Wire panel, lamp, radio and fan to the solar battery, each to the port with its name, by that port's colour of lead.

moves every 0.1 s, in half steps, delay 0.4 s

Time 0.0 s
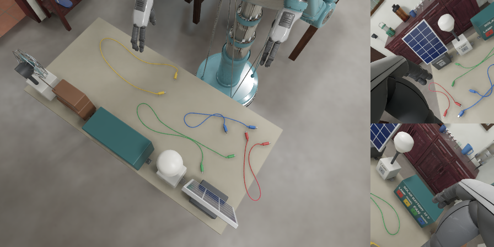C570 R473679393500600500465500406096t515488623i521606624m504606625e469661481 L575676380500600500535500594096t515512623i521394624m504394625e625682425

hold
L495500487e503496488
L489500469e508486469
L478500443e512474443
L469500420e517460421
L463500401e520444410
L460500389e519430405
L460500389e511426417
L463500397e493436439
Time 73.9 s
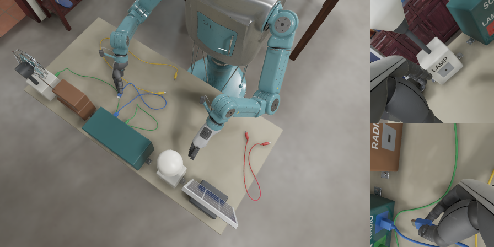C570 R432759381520528406464591519000t517536624i516557625m506545563e450748485 L522747317500600500556500583096t515512623i521394624m504394625e590740361

R427508522491512477500
R430510514489512477500
R436514499490512479500
R444518482492510481500
R457518471494508485500
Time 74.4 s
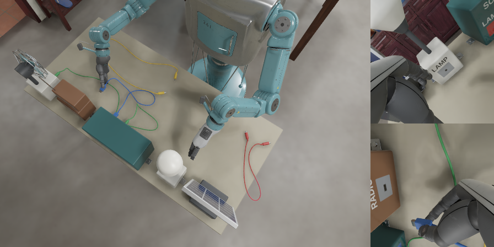C570 R411760388515515402487598513000t517536624i516557625m506545563e447745490 L522746317500600500556500583096t515512623i521394624m504394625e590740361

R473516471495506491500
R488510483
Rt499510497i501491497m500500499
Rt499506498i501494498
Rt499505499i500495499m500499501
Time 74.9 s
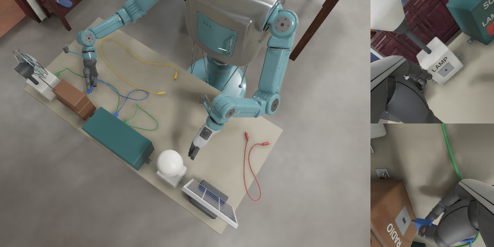C570 R396764384508504400505600505000t517536624i516557625m506545563e444743480 L522747317500600500556500583096t515512623i521394624m504394625e590740361

Rm500499502
R500500500500500498500
R498500498500500500500t500507498i501492498
R496500496497500506500
R495500493497500508500t500508498
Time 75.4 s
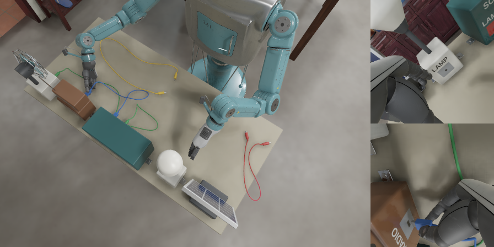C570 R396764383507504400505600505000t516536624i516558626m506545564e444743479 L522746317500600500556500583096t515512623i521394624m504394625e590740361

R495500493i501492497
R497500494t501509498i502491497m500500499
R497500494502500498500
R495498493504500498500t501510497i502490497
R495496491504500496500t501511496i502488496
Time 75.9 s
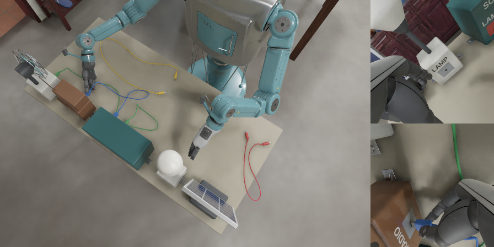C570 R395764382507504400502600504000t515536624i516557626m506544564e444743479 L522746317500600500556500583096t515512623i521394624m504394625e590740361

R495496491504500496500t502513495i502487495
R495494491504500496500t502514495i502485494
R495494491t503515495i502483494m500501499
Rt503515495
hold
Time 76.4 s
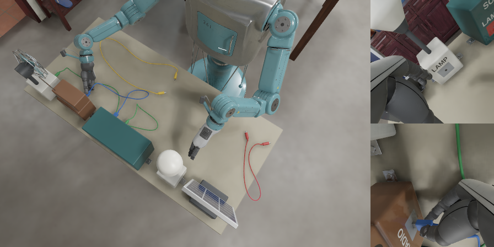C570 R394764381508507401505600508000t514537624i517558626m506544564e443741476 L522746317500600500556500583096t515512623i521394624m504394625e590740361

Ri503482493
hold
R497494492
R497492490500502500500
R497492490502502498500
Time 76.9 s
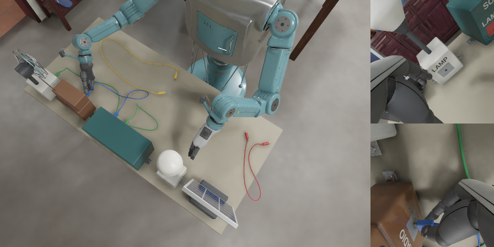C570 R394764381508509401505599509000t513538624i516558626m506545563e442740476 L522746317500600500556500583096t515512623i521394624m504394625e590740361

R495492487502500498500
R494492485502500498500
R492492483504502496500
R492492481504502496500
R492490481504500496500
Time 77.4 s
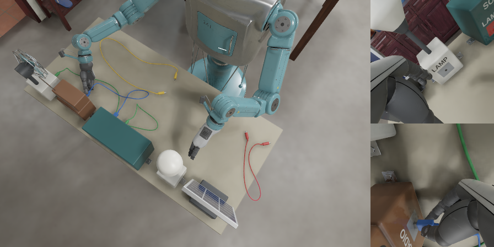C570 R394764381508511401507599512000t513538624i516558626m506545563e442739475 L522746317500600500556500583096t515512623i521394624m504394625e590740361

R492492479
R491492477500502500500
R491494477498502500500
R491494475
hold
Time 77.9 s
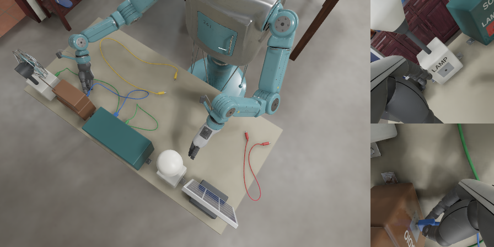C570 R393764380508516402510598517000t511540623i515560626m507545563e440736472 L522746317500600500556500583096t515512623i521394624m504394625e590740361

R495492477
hold
hold
R501496488
R505496492
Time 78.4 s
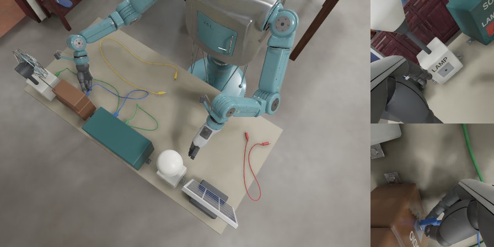C570 R392764379508516402511598517000t509542622i515561626m507545563e440735470 L522746317500600500556500583096t515512623i521394624m504394625e590740361

R506496497
R506496499
R504496498
hold
Rt503513495i503482493
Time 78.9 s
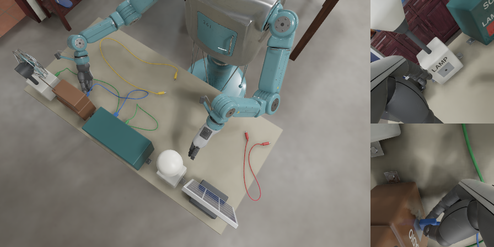C570 R392763379508516402511598517000t511541623i515560626m507545563e440736471 L522746317500600500556500583096t515512623i521394624m504394625e590740361

hold
hold
R504498502
R506498505
Rt502515495i503482494
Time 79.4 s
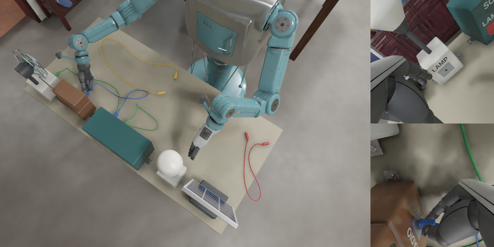C570 R393763379507515401511598516000t512539623i516559626m507545563e440737472 L522747317500600500556500583096t515512623i521394624m504394625e590740361

hold
hold
R504500504
Rt500512496i502486496
Rt500504499i501495499
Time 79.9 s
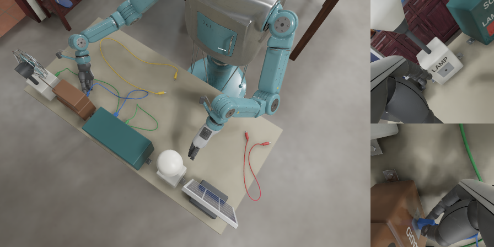C570 R393763380507515401511598516000t513539624i516559626m507545563e440737472 L522747317500600500556500583096t515512623i521394624m504394625e590740361

R502500502t500499500i500501500
R502500502t500499500i500501500
Rt500498499i499502499
R502500504i499502499
Rt500494500i499505499m500500502
Rt501492501i500506500m500501504
Ri500504500m500499505
Ri500501500m500498507
Rt501498500m500499505
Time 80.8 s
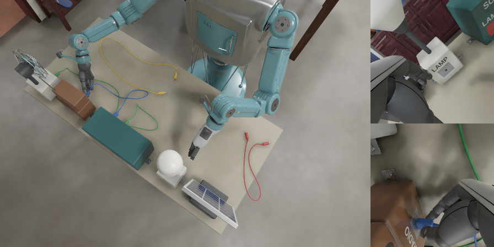C570 R394763380508515401511598516003t513536623i515562626m507545563e441737473 L522747317500600500556500583096t515512623i521394624m504394625e590740361

R502500500
Rm500500502
Rm500500502
hold
Rm500500502
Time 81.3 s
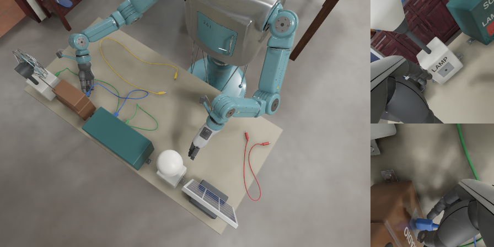C570 R394763380508515401511598516012t514529624i515567626m507544570e440737473 L522747317500600500556500583096t515512623i521394624m504394625e590740361

hold
Lm500501500
Li498500500m500515500
Li496500500m500547485
Li495500500m501555465
Lm502541453
Li498500500m502518464
hold
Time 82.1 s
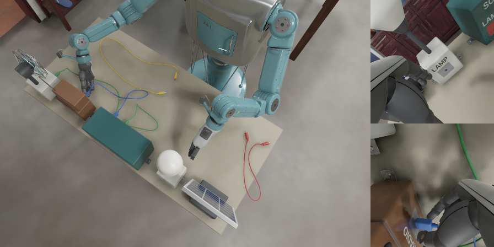C570 R394763380508515401511598516012t515528624i515567626m507544574e441738473 L522747317500600500556500583096t515512623i521394624m504398625e590740361

hold
hold
R502492518 L518504504504506504500t500495501i500505501
R501482540502498502500 L538508506507516509500t500489501i500511501
R500476554510496517500 L561512511511524513500t500487501i500511501
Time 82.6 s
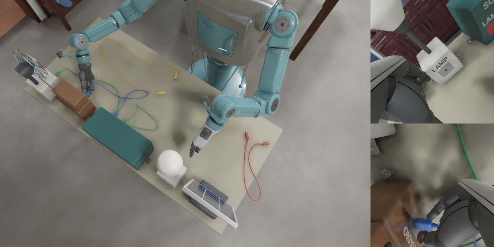C570 R394763380508515401511598516012t515528624i515567626m507544574e441738473 L522747317500600500556500583072t515512623i516395624m506456575e590740361

R495472558517494532500 L577518513514530518500t500489499i499512496
R492474549521492543500 L593526514520536518500t500490493i500513487
R489478541524490551500 L603530518524542519500t500488486i501514483
R488480535528490553500 L605532518526544519500t500489484i501510487
R490480533528492553500e484476538 L605536518528544517500t501490488i501510494e560498525
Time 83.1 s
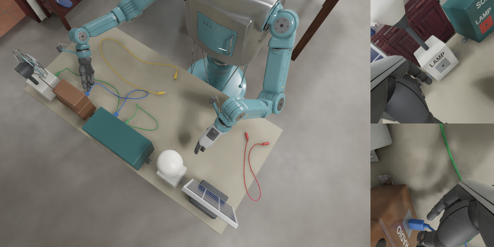C570 R394760387508519402505598519012t515528624i515567626m507544574e440738480 L529748318495600505565500576056t515502624i516405625m506457575e599742363

R490480533528494555500 L603540518530542516500t501488494i501510499
R490482533528494555500 L599542517529542513500t501490498i500505500
R490482533526494553500 L587538516527538509500t500496500i500504500e535474492
R490484533526494553500 L573534512523532507500i500502500e536462484
R492484533528496553500 L553528510518524502500t500501500e530464483
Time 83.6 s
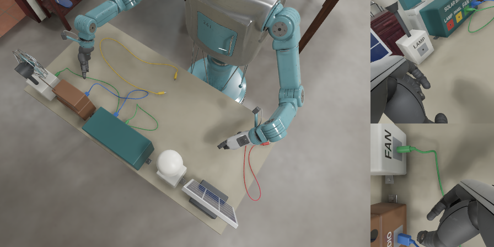C570 R391755399501543410461583540012t515528624i515567626m507544574e436733492 L555756324484594530588500548028t516484608i516425608m506457575e621744370

R492484533528498553500 L538520506512516501500t500498500e520472486
R493486529526498551500 L518510502t500499499i500502499e511484491
R493488525523498545500 L506504501t501495498i501506498m500500498
R496490522516500534500 L500500502500502498500t501500500i500501500m500499500
R496494514511500523500 Lt500496499i500503499m500500499
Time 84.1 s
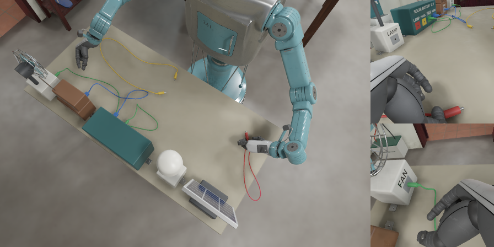C570 R388751409478560423426541553012t515528624i515567626m507544574e435728500 L577765328489583554598501518017t517477607i517432608m506457575e631737369

R497498508 Lt500500501i499497501m500500501
R500500502502500504500
hold
Li500499500
L500502500
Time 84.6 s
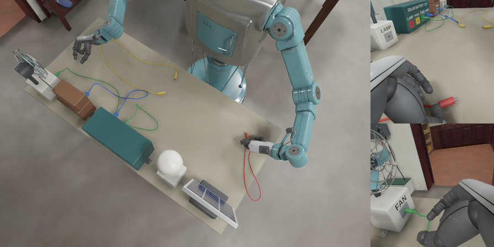C570 R386748416456562435417500556012t515528624i515567626m507544574e435727504 L579766329492582557599500514011t517473606i518436607m506457574e632735368

L497512510
L492522519
L491528523
L492530521t500497500i500503500
L494530515t500495500i500505500
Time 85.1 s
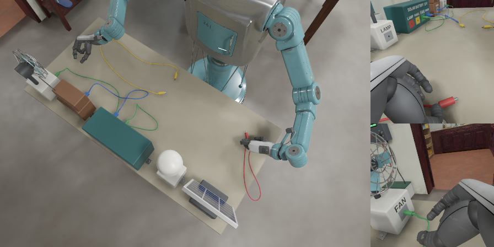C570 R386748416455561435417500556012t515528624i515567626m507544574e435727504 L579767329492582557599500514013t517473606i517433608m506457574e632735368

L495526509
L498514504i500505500
Li500505500
Lt500499500i501505500
Lt500498500i501505500
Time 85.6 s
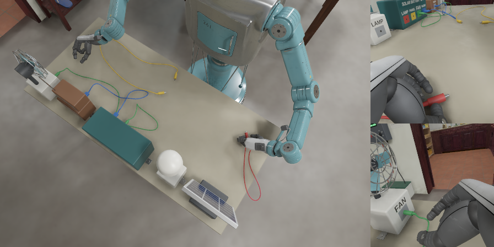C570 R386748416455561435417500556012t515528624i515567626m507544574e435727504 L577774334492582557599500514010t517471607i518435608m506457574e633739372

Lt500497500i501505500
Lt500499499i500502499
L500492502t501494497i501505496m500500498
L502478502t501489494i502509493m500500497
L502464500t500492496i501507496m500500497
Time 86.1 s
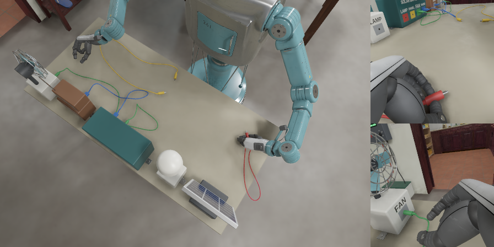C570 R386748416455561435417500556012t515528624i515567626m507544574e435727504 L577775334492582557599500514003t518468606i519443608m506457574e633739372

L500458498t500497498i500504498m500500497
L498462498m500500497
L500472500m500500497
L500486500t500497499m500500497
L500496500
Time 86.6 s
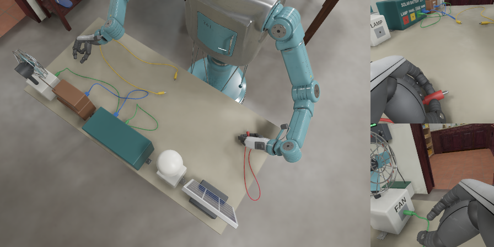C570 R386748416455561435417500556012t515528624i515567626m507544574e435727504 L577770335492582557599500514001t518466605i519443607m506457571e634737372

Lm500500497
hold
L500498500500498500500m500500497
L494494501500490500500
L486488500500480500500
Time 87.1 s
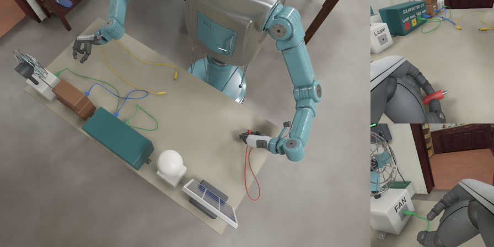C570 R386748416455561435417500556012t515528624i515567626m507544574e435727504 L577765334492582557599500514001t518466606i518443607m507457567e635736371

L478480502500466500500m500499499
L472472503500456500500
L465468504500448500500
L461466504502442500500m500499500
L459466503502440500500t501496498i501506497e512520540
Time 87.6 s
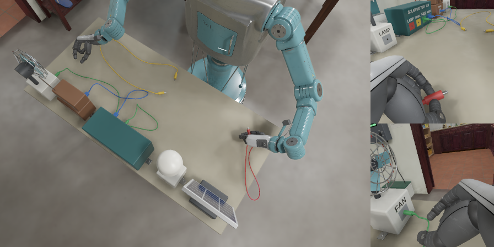C570 R386748416455561435417500556012t515528624i515567626m507544574e435727504 L575764334488582556598500521001t518466606i518443607m507457564e636737373

L459466503500440500500t501494497i502507496e502520534
L457468503500440498500t501493496i502508495e495520526
L454472501502440498500t501492496i502509495
L450482496502442500500t501491495i501510494
L449488492500442500500t501490495i501511494
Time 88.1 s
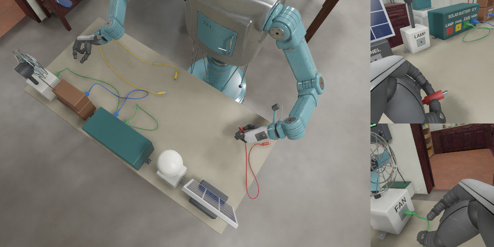C570 R386748416455562435417500556012t515528624i515567626m507544574e435727504 L565755335464582545577499564002t518466606i519443607m507455563e641741383

L445494488500440498500t501489495i502512494e433538490
L440502483500438498500
R498500500 L436510479500438498500
L434516475500440498500
L429522468498440498500
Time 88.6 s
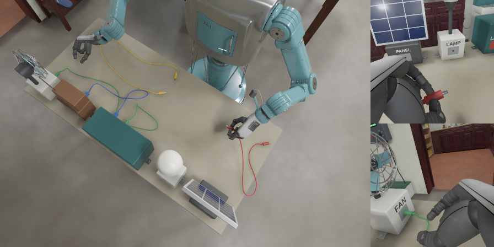C570 R386748416455561435418500557012t515528624i515567626m507544574e435727504 L551749333446583517527498596001t518465605i519443607m507455563e632749385

L425530465498440498500
L423534465498440496500
L422536463498440496500
L422538461498440496500e376478496
L424538457498444496500
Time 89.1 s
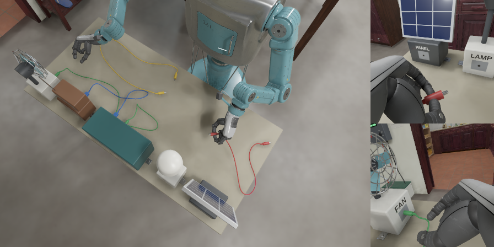C570 R385748416455562435418500557012t515528624i515567626m507544574e435727504 L534752326445583490477497597001t518465605i519444607m507455563e608756382

L433536452498452498500e395452484
L441534451500460498500e417442471
L461528457500472498500e442444465
L478520465500482500500e465456470
L490510479500490500500e484476482
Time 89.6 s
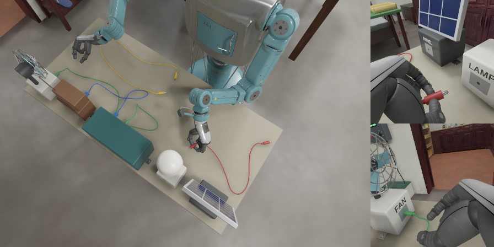C570 R385748416455562435418500557012t515528624i515567626m507544574e435727504 L512763315463585462427499569001t518465605i519444607m507455563e569750381

Le495492493
R500500500 L500502498t501492497i502509495m500500499
Lt501496498i501506497
Lt501495498
L500504496500498502500i501507496
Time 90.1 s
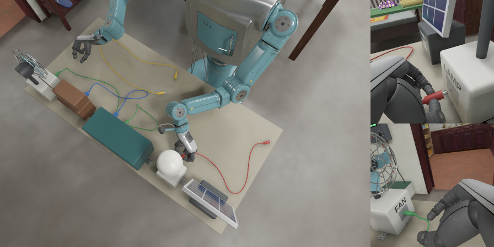C570 R385748416455561435417500556012t515528624i515567626m507544574e435727504 L504767306472585455415500553001t518465605i519444607m507455563e559740375

L499506494502494502500e497490492
L497504494t501494497e497486488
L497500494e499488488
L496498496e499490490
L497498494500498500500e497488492
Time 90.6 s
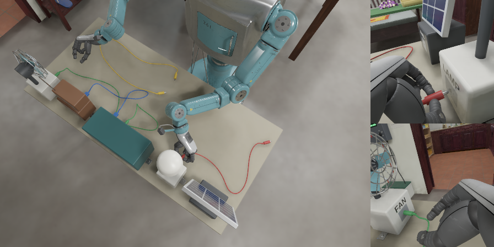C570 R385748416455561435417500556012t515528624i515567626m507544574e435727504 L504768305472585455415500553001t518466606i519443608m507455562e559740375

L497498494500496500500t501493497i501508495e493486491
L495496493500496500500t501492497i501510495e493484489
L493496491500496500500t502490496i502511494e491482489
L491494489t503489495i503512493e489480491
L491496489500496500500t504487494i503513492e489480493
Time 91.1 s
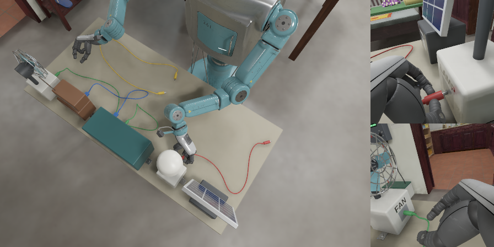C570 R385747416455561435417500556012t515528624i515567626m507544574e435727504 L504768304473585455414499550001t518466606i519443608m507455562e559737372

L491496489t504486493i503515491e487478492
L489498487500498502500e487480492
L490496485500498502500e487478492
L488496485t504486493e485476490
L486496482498500500500e485476492
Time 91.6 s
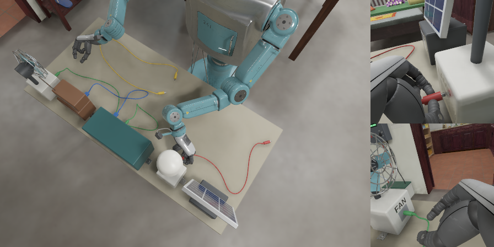C570 R386747416455561435417500556012t515528624i515567626m507544574e435727504 L503768303475585454412499547001t516465605i519444607m507455562e557733370

L484496482498500500500e483476492
L498502500502500500500e502502502
hold
L498502498
hold
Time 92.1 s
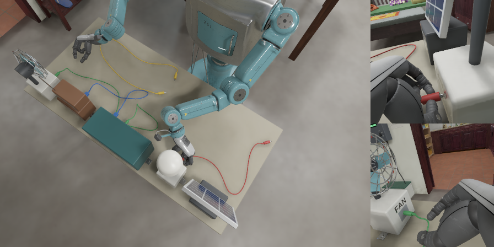C570 R386747416455561435417500556012t515528624i515567626m507544574e435727504 L503768302476585453411500545000t513464604i519444607m507455562e556730368

hold
hold
L498502498t503492496i501509495
L500502500t500499499i500502499
L500502502t500501500i500499500
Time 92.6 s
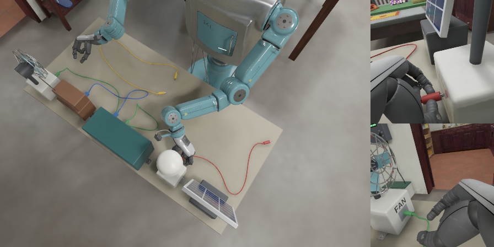C570 R385748416455561435417500556012t515528624i515567626m507544574e435727504 L503768302476585454410499545000t514464605i519444607m507455562e556731369

L502502502500502500500t500502500
L505502507498508502500t500503501i500499500
L507502513494512501500t500503501i500498500
L508500517494514501500t501506501i500494499m500501503
L508500517494514503500t502504500i499493499m500502507
L506500515496512502500t503502500i499495500m500502508
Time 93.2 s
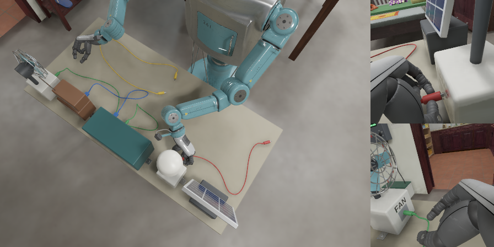C570 R385748416455562435417500556012t515528624i515567626m507544574e435727504 L503768303475585454411499546003t514466605i519441608m507455562e557731369

L503500508496508502500i499499501m500501507
L502500504t502499501m500499505
hold
Lm500499502
hold
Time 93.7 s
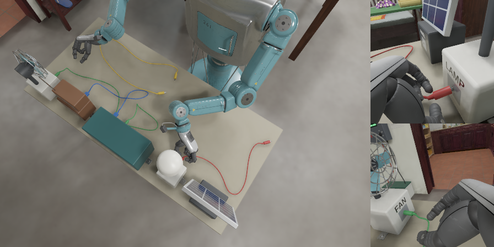C570 R385748416455561435417500556012t515528624i515567626m507544574e435727504 L505768307468582452417500556010t517471606i518434607m507457570e567739369

Lt500498500i500503500
L502504496t500496500i500505500
L505506494t500496500i501505500
Lt500497500i501505500
Lt500498500i501505500
Lt500498500i500505500
Lt500498500i500505500
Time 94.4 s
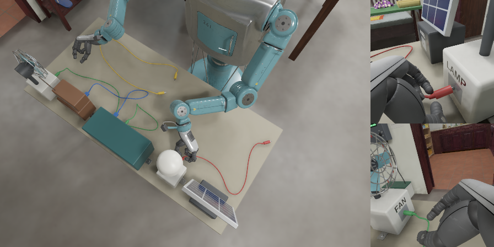C570 R385748416455561435417500556012t515528624i515567626m507544574e435727504 L505769307467582452418500557007t518469607i518437608m507456574e567740369

L496498498t500497500i500500499
L492494495t500501499i500501499
L491492495t501495496i502508496m500500499
L491490493500498500500t502489493i503514492m500500497
L489492493t503484491i504517489
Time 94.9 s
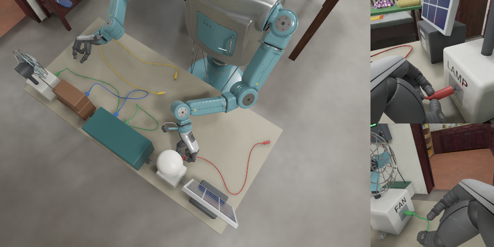C570 R385748416455561435417500556012t515528624i515567626m507544574e435727504 L506769306468582452417500556000t518465607i519444609m507456574e568740369

L485492488500498502500i503516490m500500497
L485494486500498502500m500500497
L484492484498498502500m500500497
L484496484498498500500m500500497
L484494484498498500500m500500497
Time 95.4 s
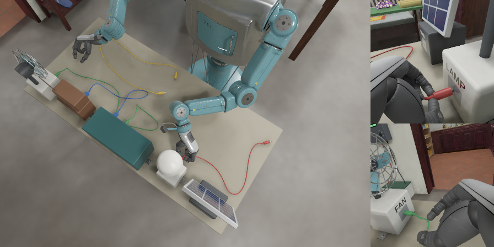C570 R386747416455561435417500556012t515528624i515567626m507544574e435727504 L505768306469582452416500555000t517463605i519446607m507456571e565738369

L482494480
L480494478m500500497
L498502498500500500500
hold
Lm500499498
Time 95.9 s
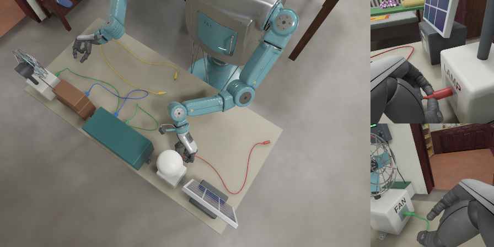C570 R386747416455561435417500556012t515528624i515567626m507544574e435727504 L504768305471582451415501552000t516462605i519446606m507456567e563737369

L494500495
hold
hold
L496500498t503487493i503513493m500501500
L498500500t502495497i501504497m500502503
